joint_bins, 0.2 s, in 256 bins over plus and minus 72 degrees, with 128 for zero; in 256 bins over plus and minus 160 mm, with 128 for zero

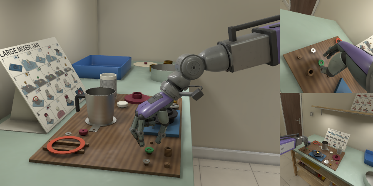R joints -17 76 90 7 -39 -12, 673 225 52, 0 0 -100, 91 42 0, 34, tips 15 23 122, 24 72 123, 6 72 123, -9 31 79, -18 32 71. Torso joints 694. Base. Camera 601 928 406, 14 -94 -30, -99 -15 2

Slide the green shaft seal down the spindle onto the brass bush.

128 126 130 128 130 127 93 128 128 128 128 128 128 128 128 128 128 128 128 128 128 128 128 128 128 128
